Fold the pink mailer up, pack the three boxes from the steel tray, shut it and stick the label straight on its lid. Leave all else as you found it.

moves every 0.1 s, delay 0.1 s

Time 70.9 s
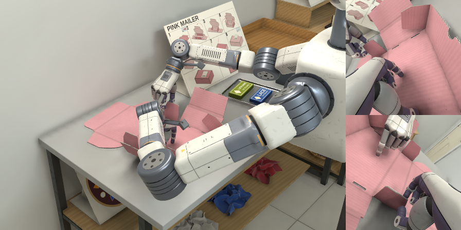C533 R493732619496600495443493418006t517531606i518561608m506543574r490540566l478539559e582688621 L494739568500600501465501406050t516499624i515412625m506456573r490459565l479461558e493683466

Rt500503500i500495500
Rt500503500i500495500
Rt500503500i500495500
Rt500503500i501495500
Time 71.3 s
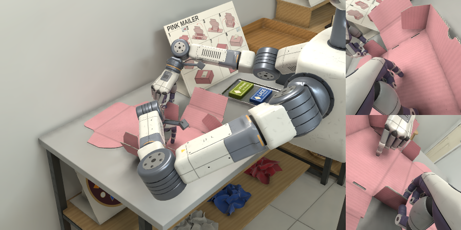C533 R493732619496600495443493418000t517534606i519556608m506543574r490540566l478539559e582688621 L494739568500600501465501406050t516499624i515412625m506456573r490459565l479461558e493683466

Rt500503500i501495499
Rt500503500
Rt500503500
Rt501506496i501493496m500500499r500500499l501500499
Rt502513491i503486491m500500497r500500497l501500497
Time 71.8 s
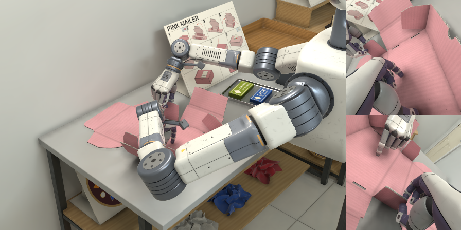C533 R493732619496600495443493418000t517538606i519552608m506543574r490540566l479539559e582688621 L494739568500600501465501406050t516499624i515412625m506456573r490459565l479461558e493683466

Rt503519486i504481485m500500497
R497502501501500498500t503518487m500500497r500500497l501500497
R497502500503501497500t503520487i505481485m500500497r500500497
R498500498504500498500m500500497r500500497l500500498
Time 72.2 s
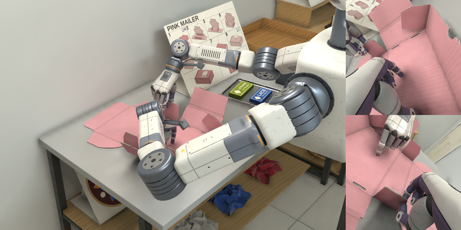C533 R492732619498600496442496418000t518538606i519552608m506543569r490540562l479539556e581688621 L494739568500600501465501406050t516499624i515412625m506456573r490459565l479461558e493683466

R502497497503500501500m500500497r500500497l500500498
R507495495503500503500
R511493493503500503500t503520486m500500497r500501497l500501498
R514493490505500503500
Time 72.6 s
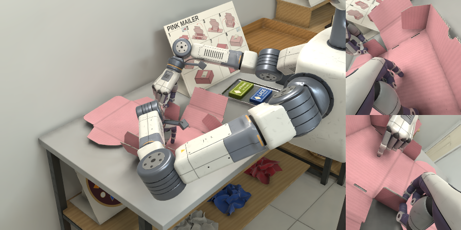C533 R495730617494600501442498418000t517538606i519552608m506544566r490540559l479540553e586691623 L494739568500600501465501406050t516499624i516412625m506456573r490459565l479461558e493683466

R516495487505500503500
R518497485505500504500i505480484m500501498r499501499l500501499
R521500484505500505500
R521505483505501505500
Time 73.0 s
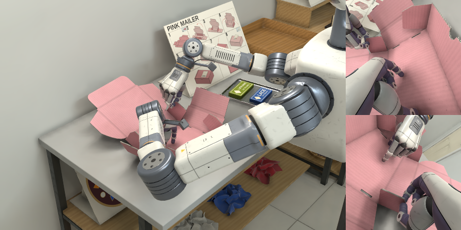C533 R501726612487599509442500419000t517538606i519552608m506544563r490542557l478541552e596696626 L495739568500600501465501406050t515499624i516412625m506456573r490459565l479461558e493683466

R520509483505502504500m500501499r500501499l500501499
R517514484505505503500
R515518484505509502500
R513520484505511503500
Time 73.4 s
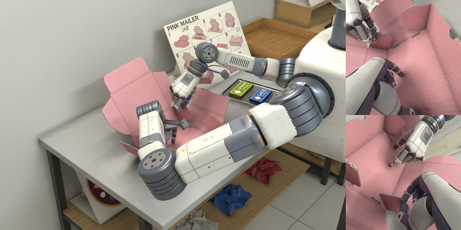C533 R508727606481597518436502423000t517538605i519552608m506545563r490542556l478542551e607702626 L495739567500600501465501406050t515499624i516412625m506456573r490459565l479461558e493683466

R510522487503510503500
R507521492501507503500
R505519496499503501500
R501519500499501500500
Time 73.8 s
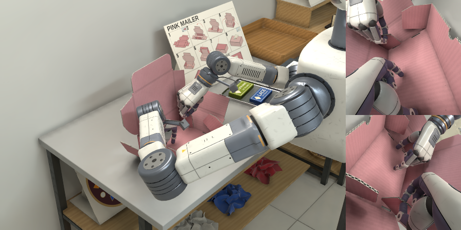C533 R512731601478595522429500430000t518538605i519552608m506545562r490542556l478542551e614707624 L495739567500600501465501406050t515499624i516411625m506456573r490459565l479461558e493684466

R499521503
R498521504
hold
hold
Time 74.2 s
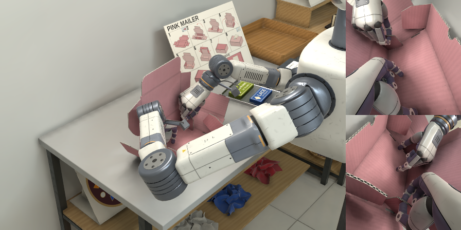C533 R513732601476595522429498430000t518537605i519552607m506545562r490542556l478542551e615708623 L495739567499600501465501406050t514498624i515411625m506456573r490459565l479461558e493684466

R497518506495500491500 L498501498t501498501i500500501
R497518506491500485500 L498484498t501497499i499502496m500500502r500500502l500500501
R496518506488500482500 L501466498t502492493i501512482
R498516505488500482500t502521488i504481487 L505455495t501488484i501511483m500500501
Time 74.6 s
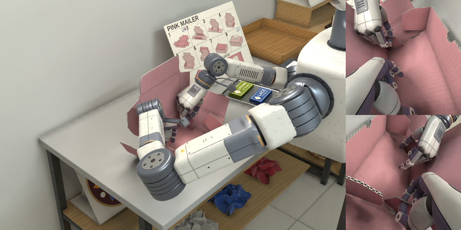C533 R512735601490599513429502430000t518537605i519551607m506546562r490542556l478542550e610706624 L495734566500600500465500406041t516493622i515418619m506456574r490459566l478461559e492681464

R500510503487500481500 L507459488502500496500t500490485i501509489
R501511502487500480500 L505470482504501491500t500491490i501509498
R500512501487500480500 L500483476506502486500t500493496i501506499r500500499
R501514500487500480500 L497491473508502483500t501486496i502512496m500500497r500500497l501500498
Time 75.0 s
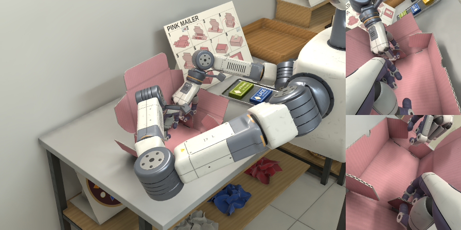C533 R512733602510599498430506429000t516537605i519551608m506546561r490542556l479542550e600701623 L498720560510599505465508407022t516480607i517429608m506456574r490459566l478461559e492677456

R502516499489500483500 L496494470509502481500t501497500i500502500m500500499r500501500l501500500
R503517498492500487500 L496496470509501480500m500500501r500500501
R505518497498500496500 L496499473508502482500t500503501i499498502
R506519496504500504500 L496504478507501485500i500498500
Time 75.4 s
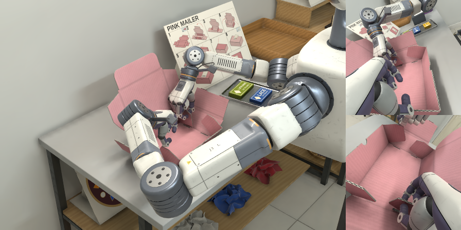C533 R512733602519598491431507428000t515537606i519551608m506546560r490542556l479542550e596699623 L498718548533593517467528410017t517476607i517432608m506456574r490460566l479461559e497678444

R505518497508501509500 L498512487504501490500t500499500i500499500e506505491
R503516498509501511500 L498521495
R501513500510501512500e523509503 L498526501
R500511502510500512500 L498526502
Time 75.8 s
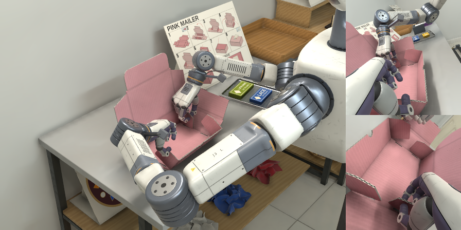C533 R513735601501600505429504429000t515537606i519551608m506546561r490542556l478542550e605704624 L498724545542589520469534411016t517475607i517431608m506456574r490460566l479461559e499681442

R500509502506500508500 L499517501500500500500
hold
hold
L499503501
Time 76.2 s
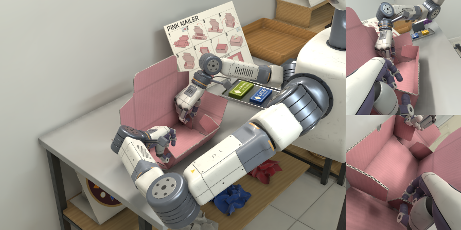C533 R512735601493599511429502430000t516537606i519551608m506546561r490542556l478542551e609705625 L498727545541589520469534411016t517475606i517431608m506456574r490460566l479461559e500682442

hold
R502509501 L496505503
R504513499 L490508507m500501501
R505515499 L488509509i500505500
Lm500500501
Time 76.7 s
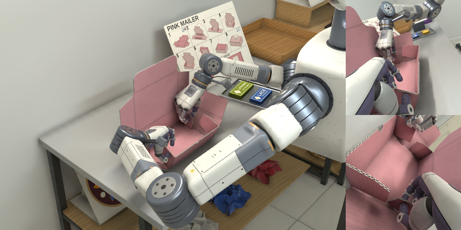C533 R512735601492599511429502430000t516537606i519551608m506546561r490542556l478542551e609705625 L496728547541589520469535411016t517475607i517431608m506456573r490460566l479461559e499684445

Li501505500
Li501505500
Li501505500
Li500505500
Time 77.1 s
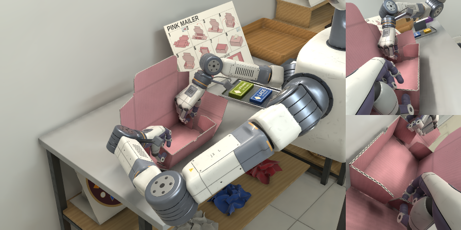C533 R512735601492599511429502430000t516537605i519551608m506546561r490542556l478542551e609705625 L495729547541589520469535411013t517475607i518438608m506456572r490460566l479461559e499684446

Li500505500
Li500505500
Li501505500
Li501505500
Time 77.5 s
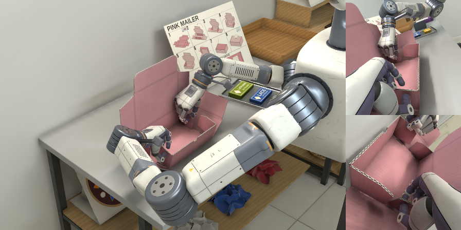C533 R512735601492599511429502430000t516537605i519551608m506546561r490542556l478542551e609705625 L495729547541589520469534411010t517475607i519444608m506456572r490460566l479461559e499684446

Lt500497499i500502499
Lt501489497i501507495m500501500r500500498l500500498
Lt501485495i502510493m500500498r500500497
Lt501490496i501506497m500500497r500500497l500500497
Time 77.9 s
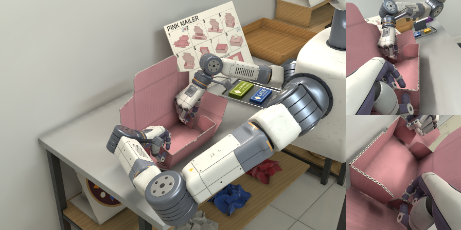C533 R512735601492599511429502430000t516537605i519551608m506546561r490542556l478542551e609705625 L494729547541589520469534411003t517471606i520450605m506456572r490460565l479461558e499684446

Lt501492497i501506498m500500497r500500497
Li502508496l500499498
L500503505t502494496i502510494m500500498r500499498l500499498
L498506509t502494496i502511493
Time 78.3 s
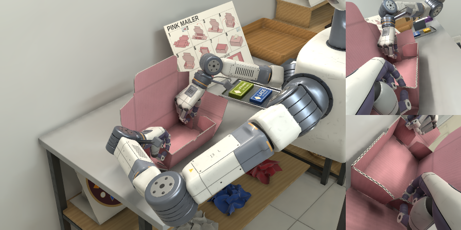C533 R512735601492599511429502430000t516537605i519551608m506546561r490542556l478542551e609705625 L494729547541589520469534411000t516467607i519448607m507456569r490460562l479460555e499684446

R504515499 L496509512
L496511513t501493496i502512492m500500499r500499499
L497512513i502514490
L498514512
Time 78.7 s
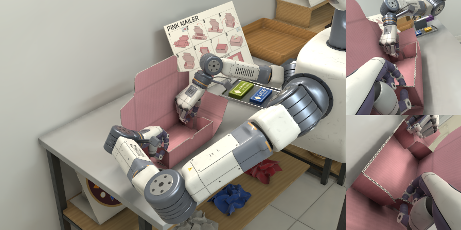C533 R512735601492599511429502430000t516537605i519551608m506546561r490542556l478542551e609705625 L492731550541589519469534411000t517466605i520448608m507456567r490458560l479460554e498686450

L499517512t502491495i502513491m500500499r499500499l500500499
L500521509
L502521506t503491496i502514491m500500499r500500499
L502519506
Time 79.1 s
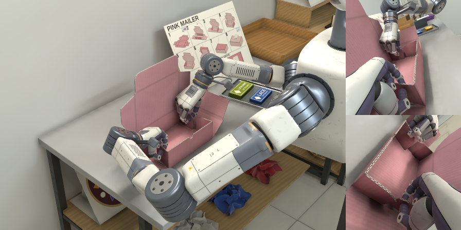C533 R513735601492599511429502430000t516537606i519550608m506546561r490542556l478542551e610705625 L491733551541589520468535412000t516463601i520447608m507456566r490458559l478460554e498687452

Lt503492499i503516489m500500499r500500499l500499499
hold
Li503517488r500499499
R502514499t504517491i503485489
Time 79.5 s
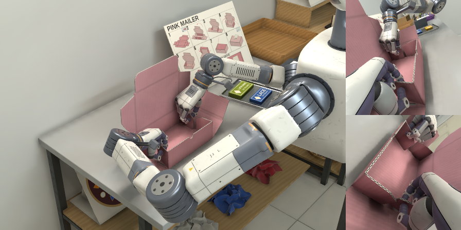C533 R513735601492599511429502430000t516537606i519551608m506546561r490542556l478542551e610705625 L492734551541589521468535412000t515462600i519447608m507455565r490458558l478459553e498688452

R501508500500500499500t501506498i501495497m500500501 L501516503t504491498i503518487m500501499r500499499l501500499
R501500501t500499500i500501500 L501516501
R501489501500500500500t500496500i500503500 L501515500t504490498i503519487r500500499
R501476500t501499500i500501500 Lt504489497i503519486
R501467501498499501500t500498500i499502501
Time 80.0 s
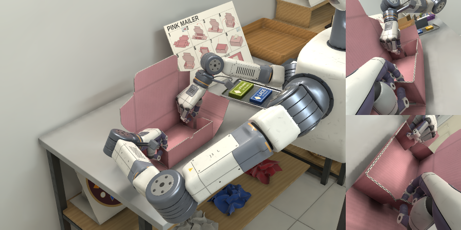C533 R514733602492599511429502430000t515534606i520552608m506546561r490542556l478542551e610704626 L491734551541589521469535412000t515462601i520447608m507455564r490457557l479459552e499688451

R504464501496498501500t500490500i498514500m500498504r500499502l500499503 Li504520485m500500499r500500499
R509463503491496503500t499482502i497523500m500498507r500498506
R514461504486494505500t500488501i498519499m500499506l501498506
R517460505484493506500t501494500i499509499m500500506l500499503
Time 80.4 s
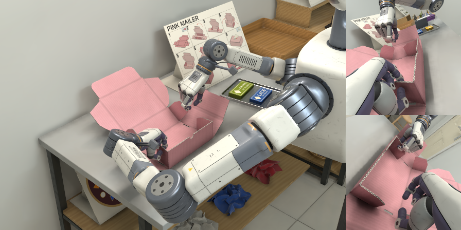C533 R517718601489599503431495428021t515521607i517570609m506544567r490541560l478541553e611701630 L491734551541589521469536412000t515462601i519447608m507454563r490457557l479459552e499688451

R517460504483493506500m500500505r500500502l500500503
R516460504483493506500m500499505r500500502l500500502
R515463504484493506500r500500502
R509476503490495504500r500500502l501500501
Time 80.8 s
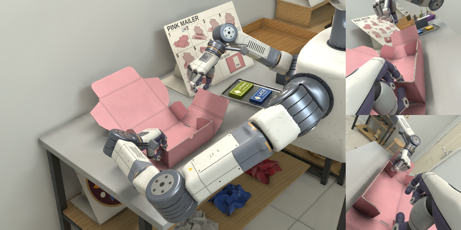C533 R524701602481596480440472425026t516518607i516575608m506544573r490540564l478540558e616700632 L491734551541589521469535412000t515462601i519447608m507454563r490457557l479459552e499688451

R503491502r500500502l501500501
hold
Rl500499501
hold
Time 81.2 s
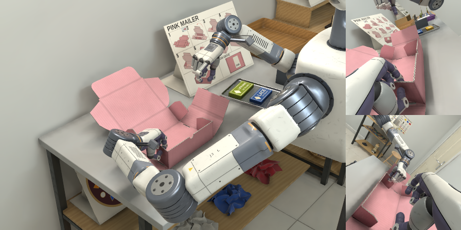C533 R526696602479594473443466425026t516518607i516575608m506543574r490540566l479539559e617699632 L491734551541589521469535412000t515462601i519447608m507454563r490457557l479459552e499688451

Rt500500501i500501502m500500501
Rt501496508i500508510m499501511
Rt503485515i502519516m499513533
Rt499476515i504525513m499544547
Rt499476507i507519505m501557536
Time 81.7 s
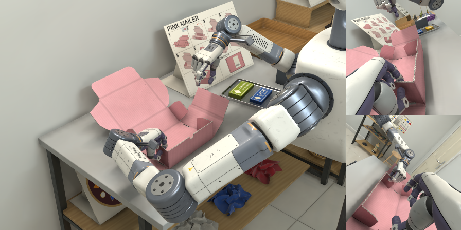C533 R526696602479594473443466425059t518503622i518597624m505558611r490540566l478539559e617699632 L491734551541589521469535412000t515462601i519447608m507454563r490457557l479459552e499688451

Rt499485501i503506501m501542514
Rt498493499i503503499m501524501
hold
Rm500505500
